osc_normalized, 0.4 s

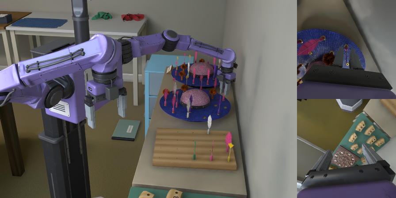R 403 -331 439, 0 0 -100, 39 92 0, 94. L 447 698 103, 0 0 -100, 92 -39 0, 22. Base. Camera 959 -1064 965, -44 78 -45, 87 49 0

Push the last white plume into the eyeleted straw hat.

[0.000, 0.000, 0.000, 0.000, 0.000, 0.000, -1.00, 0.003, -0.061, 0.479, 0.007, 0.008, 0.029, 0.54, 0.000, 0.000, 0.000]
